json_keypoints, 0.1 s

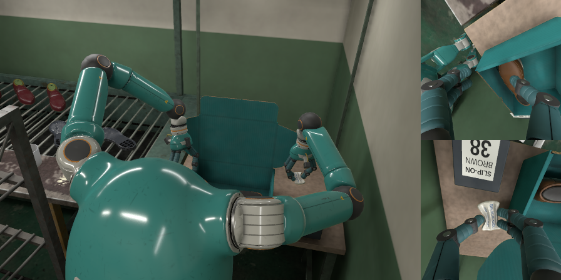R 556 -247 931, 11 3 -99, -41 91 -1, 22, tips 0 -21 146, 12 18 147, -12 18 147. L 408 132 927, -23 -27 -93, 93 -34 -14, 67, tips 0 42 145, 12 -41 146, -12 -41 146. Base. Camera -531 -360 1756, 77 33 -55, 40 -92 1
{"right": {"points": [542.6, -251.5, 1050.3, 564.1, -266.4, 931.3, 546.9, -228.4, 930.7], "thumb": [0.0, -20.5, 145.7], "index": [11.5, 18.4, 147.0], "middle": [-11.5, 18.3, 147.0]}, "left": {"points": [436.5, 164.6, 1039.4, 448.8, 117.3, 921.5, 368.0, 146.4, 933.3], "thumb": [0.0, 42.3, 145.2], "index": [11.5, -41.5, 146.1], "middle": [-11.5, -41.4, 146.4]}, "base": [0.0, 0.0, 0.000]}

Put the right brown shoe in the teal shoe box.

{"right": {"points": [526.4, -231.5, 1053.7, 548.8, -238.0, 934.5, 525.2, -207.8, 934.5], "thumb": [0.0, -18.8, 145.3], "index": [11.5, 16.6, 146.4], "middle": [-11.5, 16.8, 146.6]}, "left": {"points": [428.8, 212.2, 1038.4, 431.6, 163.5, 919.9, 354.9, 208.3, 933.8], "thumb": [0.0, 44.3, 145.2], "index": [11.5, -42.1, 146.1], "middle": [-11.5, -42.4, 146.4]}, "base": [0.0, -0.2, 0.000]}
